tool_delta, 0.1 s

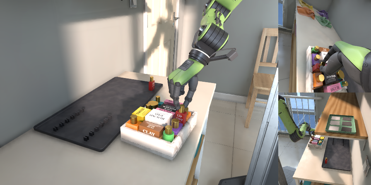R 125 294 554, -3 100 -2, -89 -4 -46, 4, tips 16 32 123, 16 58 125, 6 45 63, -10 43 56. Base. Camera 1189, -1 41 91, 100 1 0

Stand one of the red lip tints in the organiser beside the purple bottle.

R500500506500500500496t501510497i502490496m500500500r500500500 B500500500
